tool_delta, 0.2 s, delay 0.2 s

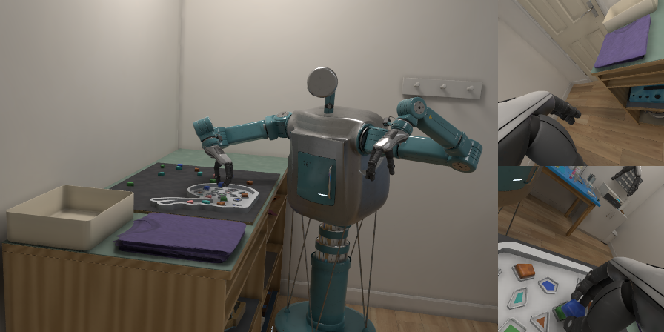R -77 470 1901, -1 100 0, 69 1 -72, 22, tips 15 30 124, 24 65 125, 6 67 125. L 420 326 1534, 0 100 0, 74 0 67, 96, tips 15 12 123, 21 -106 124, 4 -106 125. Base. Camera 1406, 1 21 98, 100 -5 0

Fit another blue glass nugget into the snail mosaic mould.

R527542507499500480485t501504500i500498500m500498499 L500500500 B500500500
